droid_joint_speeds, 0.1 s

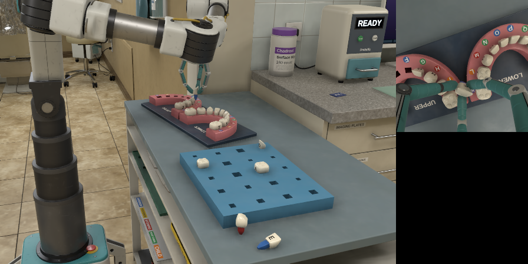R joints 78 18 -74 87 -103 101 11, 508 42 116, -1 0 -100, -56 -83 1, 16, tips 0 -14 198, 13 7 199, -12 7 199. Torso joints 361. Base. Camera 66 -1328 527, 29 88 -37, 95 -31 2

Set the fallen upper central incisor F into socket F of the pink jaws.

[0.11, -0.63, -0.13, -0.73, -0.03, -0.13, -1.09, 0.99, 0.000, 0.000, 0.000, 0.000, 0.000, 0.000, 0.000, 0.000, 0.000, 0.000, 0.000, 0.000, 0.00]
